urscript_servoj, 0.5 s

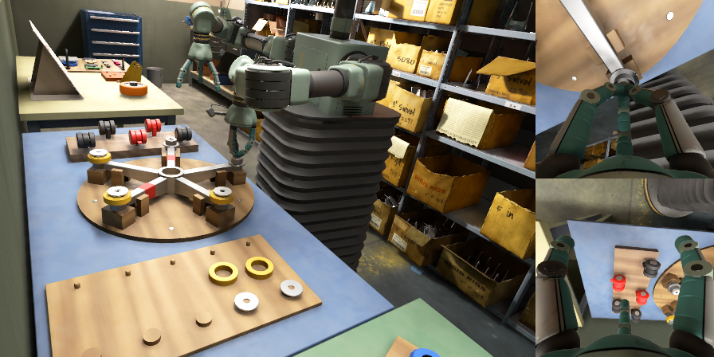R joints 94 73 -77 124 -126 129 114, 363 -360 221, 0 0 -100, 29 96 0, 142, tips 0 -82 147, 71 41 147, -71 41 147. L joints 89 22 -96 129 -127 103 -7, 338 50 108, 1 -1 -100, 14 -99 1, 0, tips 0 6 146, 6 -4 146, -5 -4 146. Torso joints 350. Base. Camera 710 1035 523, -40 -81 -42, -91 39 12
servoj([1.6395, 1.2658, -1.3452, 2.1691, -2.2013, 2.2575, 1.9813]) # right
rq_move(0) # right
set_thumb([0.000, -0.082, 0.147]) # right
set_index([0.071, 0.041, 0.147]) # right
set_middle([-0.071, 0.041, 0.147]) # right
servoj([1.5604, 0.3869, -1.6721, 2.2543, -2.2153, 1.7968, -0.1223]) # left
rq_move(255) # left
set_thumb([0.000, 0.006, 0.146]) # left
set_index([0.006, -0.004, 0.146]) # left
set_middle([-0.005, -0.004, 0.146]) # left
set_torso([0.350])
set_base([0.000, 0.000, 0.0000])

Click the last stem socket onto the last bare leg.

servoj([1.6440, 1.2697, -1.3418, 2.1788, -2.1989, 2.2623, 1.9848]) # right
servoj([1.6363, 0.5375, -1.6477, 2.3085, -2.1273, 1.8101, -0.2306]) # left
rq_move(159) # left
set_thumb([0.000, 0.040, 0.147]) # left
set_index([0.036, -0.020, 0.147]) # left
set_middle([-0.036, -0.020, 0.147]) # left
set_base([0.000, 0.000, 0.0001])
